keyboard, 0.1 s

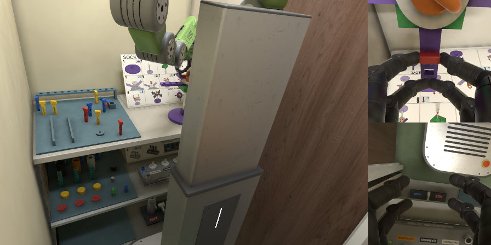R 177 804 937, 10 98 -18, -80 -3 -60, 50, tips 18 -33 147, 18 33 147, -18 33 147, -18 -33 147. L 43 402 1246, -7 98 16, -92 0 -40, 19, tips 18 17 146, 18 -18 146, -18 -5 141, -18 5 141. Base. Camera 1469, 6 49 87, 99 -13 0

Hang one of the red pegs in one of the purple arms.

L> x13 thumb 0 13 5 index 0 -20 8 middle 0 -12 6 ring 0 12 6
